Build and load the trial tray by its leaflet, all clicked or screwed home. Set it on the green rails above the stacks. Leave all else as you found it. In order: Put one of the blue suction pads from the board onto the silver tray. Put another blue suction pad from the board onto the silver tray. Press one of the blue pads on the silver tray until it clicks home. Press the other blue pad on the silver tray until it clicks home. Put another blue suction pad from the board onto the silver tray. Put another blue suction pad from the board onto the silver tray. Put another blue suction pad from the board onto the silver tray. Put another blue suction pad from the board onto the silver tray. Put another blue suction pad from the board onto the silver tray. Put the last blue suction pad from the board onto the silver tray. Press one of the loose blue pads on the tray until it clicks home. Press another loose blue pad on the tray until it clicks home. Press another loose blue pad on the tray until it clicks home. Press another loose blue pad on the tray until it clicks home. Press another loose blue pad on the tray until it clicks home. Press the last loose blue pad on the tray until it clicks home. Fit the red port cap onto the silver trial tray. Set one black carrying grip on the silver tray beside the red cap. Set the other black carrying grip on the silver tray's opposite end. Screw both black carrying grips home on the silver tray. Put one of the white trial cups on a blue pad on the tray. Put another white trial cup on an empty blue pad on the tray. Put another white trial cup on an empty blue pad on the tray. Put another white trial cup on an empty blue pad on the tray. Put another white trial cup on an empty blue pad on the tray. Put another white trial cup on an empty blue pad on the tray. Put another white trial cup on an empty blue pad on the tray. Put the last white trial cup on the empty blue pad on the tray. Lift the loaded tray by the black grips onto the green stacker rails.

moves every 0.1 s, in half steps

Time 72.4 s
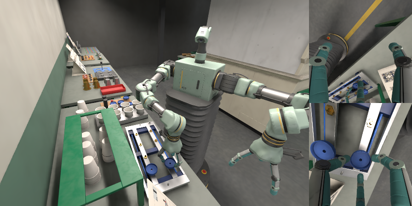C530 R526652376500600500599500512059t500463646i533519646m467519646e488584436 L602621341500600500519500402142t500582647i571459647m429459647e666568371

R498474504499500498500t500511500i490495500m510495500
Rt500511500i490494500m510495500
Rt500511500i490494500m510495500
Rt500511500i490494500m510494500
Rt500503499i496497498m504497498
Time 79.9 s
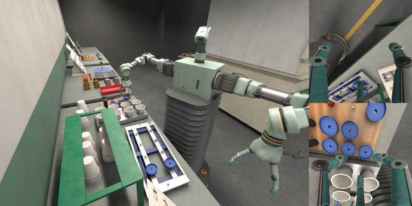C530 R442644541500600500599500512071t500457647i538522646m462522646e485573596 L602621341500600500519500402142t500582647i571459647m429459647e665568371

R457520638e550494527
R456522636e539496520
R457524635e528498513
R459528628e518502509
R470540596e507510502 Le499502498
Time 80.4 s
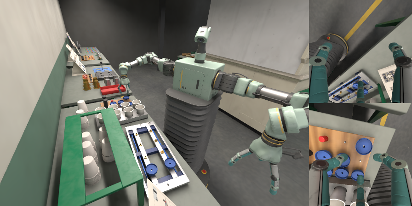C530 R432649570501600500599499512071t500457647i538522646m462522646e493572600 L602621341500600500519500402142t500582647i571459647m429459647e665568371

R482550561e497518500 Le497490500
R491542528
hold
hold
hold
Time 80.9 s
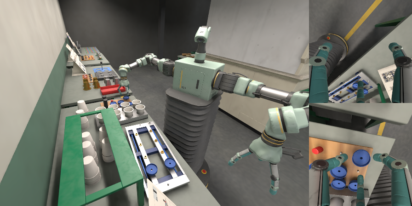C530 R430656575500600500599500512071t500456647i538522646m462522646e492575600 L602621341500600500519500402142t500582647i571459647m429459647e665567371

hold
R504498502
R504502502
R506520501
R506538498
R506550498
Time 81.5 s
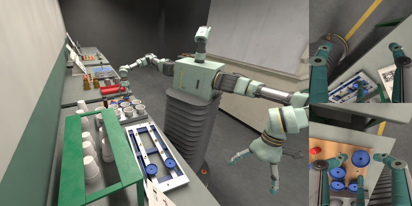C530 R431659575500600500599500512071t500456647i538522646m462522646e492576599 L602621341500600500519500402142t500582647i571459647m429459647e665567371

R504548499t500504500i497498500m503498500
R503538500t500512500i490494500m510494500
R503524500t500512500i490494500
R503512500t500512500i490494500m510494500
Rt500501499i498499499m502499499
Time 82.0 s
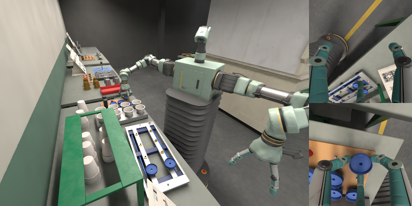C530 R431666575500600500599500512055t500466647i531518647m469518647e491578599 L602621341500600500519500402142t500582647i571459647m429459647e665567371

Rt500504498i494497498m506497498
hold
Rt500507498i492496498m508496498
R501500502t500506499
hold
Rm508495498
R501492502
